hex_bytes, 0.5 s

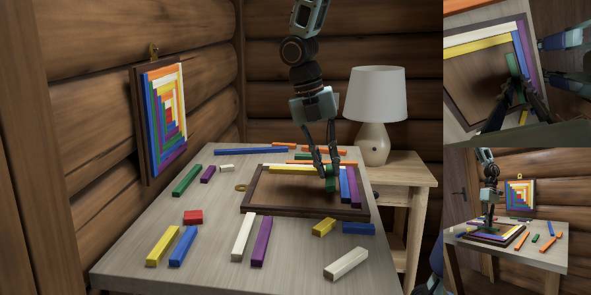R 233 330 844, 24 97 -7, 94 -25 -24, 19. Base. Camera 403, -1 30 95, 100 5 0

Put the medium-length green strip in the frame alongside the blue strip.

90283184F7BF8057E4E74800800800
